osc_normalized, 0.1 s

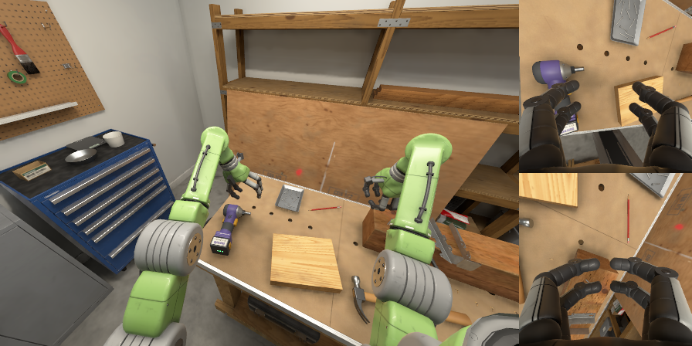R 535 -430 235, 26 0 -97, 97 -1 26, 12, tips 18 -14 131, 18 14 131, -18 14 131, -18 -13 130. L 620 12 209, 4 -37 -93, -31 -89 34, 76, tips 18 46 146, 18 -46 146, -18 -47 146, -18 46 146. Base. Camera 123 -4 702, 78 -4 -62, -5 -100 0

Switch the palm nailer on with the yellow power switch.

[-0.001, 0.004, 0.002, 0.000, 0.000, 0.000, 0.81, 0.000, 0.000, 0.000, 0.000, 0.000, 0.000, 0.000, 0.000, 0.000, 0.000, 0.000, 0.000, -0.001, 0.004, 0.001, 0.000, 0.000, 0.000, -0.21, 0.000, 0.000, 0.000, 0.000, 0.000, 0.000, 0.000, 0.000, 0.000, 0.000, 0.000, 0.000, 0.062, 0.124, 0.012]
